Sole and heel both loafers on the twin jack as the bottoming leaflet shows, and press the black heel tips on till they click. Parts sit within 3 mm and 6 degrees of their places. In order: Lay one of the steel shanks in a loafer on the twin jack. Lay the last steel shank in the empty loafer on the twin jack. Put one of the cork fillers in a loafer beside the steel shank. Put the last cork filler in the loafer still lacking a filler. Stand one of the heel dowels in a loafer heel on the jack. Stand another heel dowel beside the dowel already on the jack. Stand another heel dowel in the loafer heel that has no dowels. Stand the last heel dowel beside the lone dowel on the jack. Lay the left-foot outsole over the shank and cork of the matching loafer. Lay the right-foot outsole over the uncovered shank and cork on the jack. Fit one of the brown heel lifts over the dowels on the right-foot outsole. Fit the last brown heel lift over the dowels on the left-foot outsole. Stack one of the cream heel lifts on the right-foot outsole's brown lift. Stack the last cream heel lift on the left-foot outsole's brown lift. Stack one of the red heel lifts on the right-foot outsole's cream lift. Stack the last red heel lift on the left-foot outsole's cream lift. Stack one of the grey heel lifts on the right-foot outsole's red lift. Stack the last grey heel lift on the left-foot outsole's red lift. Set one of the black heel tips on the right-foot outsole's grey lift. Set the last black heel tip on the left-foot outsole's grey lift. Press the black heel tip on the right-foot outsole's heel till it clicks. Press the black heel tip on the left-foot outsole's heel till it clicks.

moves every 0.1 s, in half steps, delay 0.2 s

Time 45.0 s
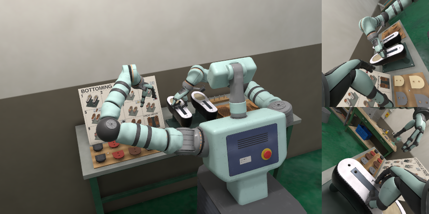C531 R514689569500600500406500466013t514522590i514557591m505537562e604667590 L475663546500600500443500418081t513510603i518411604m503410605e444645462

R581478537
R596490546i500499500
R597496547
R597498547
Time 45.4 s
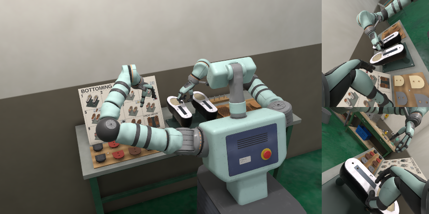C531 R527682575500600500406500466013t514522590i514558592m505537562e618665593 L475663546500600500443500418081t513510603i518411604m503410605e444645462

R597498547
R597498547
R599498549
R599502549
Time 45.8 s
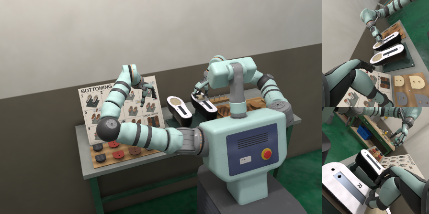C531 R547682586499600500406499466013t514522590i514557592m505537562e638667592 L475663546500600500443500418081t513510603i518411604m503410605e445645462

R597506547
R597514547
R596522546
R593528545
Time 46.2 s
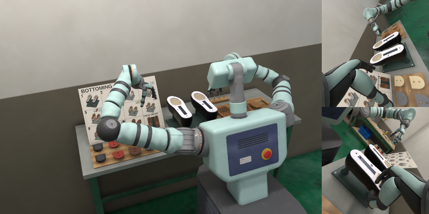C531 R568684597499600500406499466013t514522590i514557592m505537562e656667586 L475663546500600500443500418081t513510603i518411604m503410605e445645462

R593532545
R592534544
R592534544
R590536545
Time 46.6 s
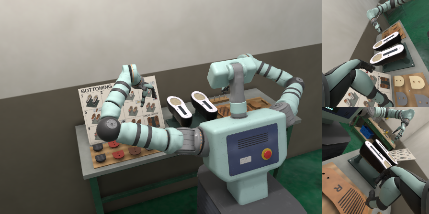C531 R589690607499600500406499466013t514522590i514557592m505537562e669667578 L475663546500600500443500418081t513510603i518411604m503410605e444645462

R590536545502498499500
R590534545
R589534544
R592536544
